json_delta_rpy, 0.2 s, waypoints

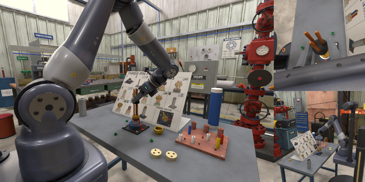R 450 38 159, -16 70 -70, 97 22 0, 36. Base. Camera -39 -364 319, 76 62 -18, 63 -78 -1

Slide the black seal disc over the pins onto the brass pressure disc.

{"arm": {"position": {"x": 0.0, "y": 0.0, "z": -40.0}, "rotation": {"roll": -0.7, "pitch": -0.2, "yaw": 0.1}, "grip": 0.26}, "base": {"forward": 0.4, "left": -0.2, "turn_left": -0.1}}
